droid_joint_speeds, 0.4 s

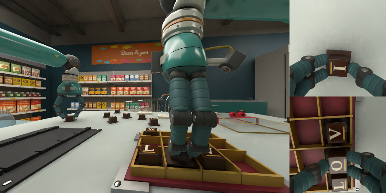R joints 122 37 -70 119 101 -91 -85, 334 32 47, -3 1 -100, -97 -25 2, 22, tips 0 -20 145, 12 20 146, -12 20 146. L joints 90 104 -64 93 -77 86 -35, 473 502 30, -1 1 -100, 67 -74 -1, 26, tips 0 23 146, 12 -21 147, -12 -21 147. Torso joints 366. Base. Head 20 0. Camera 177 31 111, 94 35 0, 35 -94 0

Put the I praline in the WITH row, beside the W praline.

[-0.02, -0.01, -0.02, 0.01, -0.03, 0.01, 0.00, 0.94, 0.000, -0.003, 0.000, 0.000, 0.000, 0.000, 0.000, 0.000, 0.000, 0.00, 0.00, 0.00, 0.00, 0.00, 0.00, 0.00, 0.94, 0.000, -0.048, -0.019, 0.000, 0.038, -0.015, 0.000, 0.037, -0.014, 0.000, 0.000, 0.000, 0.000, 0.00, 0.00]
